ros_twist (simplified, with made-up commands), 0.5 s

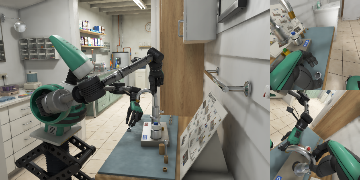R 574 -25 260, 0 1 -100, -8 100 1, 12, tips 16 32 124, 24 61 125, 5 58 125, -10 42 56, -22 42 51. L 421 45 60, -31 -27 -91, -59 81 -4, 43, tips 15 -18 124, 24 -76 125, 6 -76 125, -10 -40 66, -21 -39 59. Base. Camera 713 -1161 470, -20 96 -17, 98 20 -2

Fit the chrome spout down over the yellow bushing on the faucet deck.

right_twist: {linear: {x: -0.010, y: 0.038, z: -0.035}, angular: {x: 0.00, y: 0.01, z: 0.02}}
right_gripper: {position: 0.000}
right_thumb: {thumb_x: 0.000, thumb_y: 0.000, thumb_z: 0.000}
right_index: {index_x: 0.000, index_y: 0.000, index_z: 0.000}
right_middle: {middle_x: 0.000, middle_y: 0.000, middle_z: 0.000}
right_ring: {ring_x: 0.000, ring_y: 0.000, ring_z: 0.000}
right_little: {little_x: 0.000, little_y: 0.000, little_z: 0.000}
left_twist: {linear: {x: 0.000, y: 0.000, z: 0.000}, angular: {x: 0.00, y: 0.00, z: 0.00}}
left_gripper: {position: 0.043}
left_thumb: {thumb_x: 0.000, thumb_y: 0.000, thumb_z: 0.000}
left_index: {index_x: 0.000, index_y: 0.000, index_z: 0.000}
left_middle: {middle_x: 0.000, middle_y: 0.000, middle_z: 0.000}
left_ring: {ring_x: 0.000, ring_y: 0.000, ring_z: 0.000}
left_little: {little_x: 0.000, little_y: 0.000, little_z: 0.000}
cmd_vel: {linear: {x: 0.000, y: 0.000}, angular: {z: 0.000}}
